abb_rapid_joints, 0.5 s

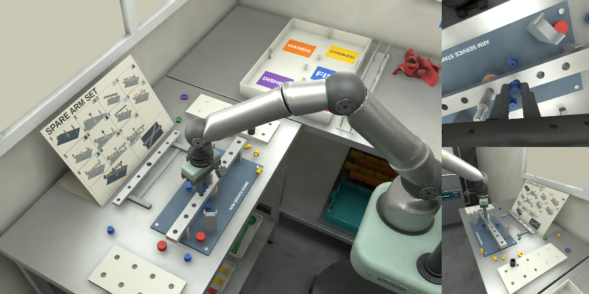R joints -23 40 2 81 -1 60 -140, 589 244 100, 0 0 -100, 26 97 0, 16. Torso joints 483. Camera 181 891 1089, 32 -60 -73, -88 -48 0
MoveAbsJ [-22.8,39.7,1.6,80.8,-0.9,59.7,-140.4], vmax, fine, tool0;
g_MoveTo 16.1;
Set_torso [482.9];

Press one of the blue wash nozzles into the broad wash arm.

MoveAbsJ [-23.6,41.0,0.2,80.1,0.1,58.9,-141.2], vmax, fine, tool0;
g_MoveTo 0.1;
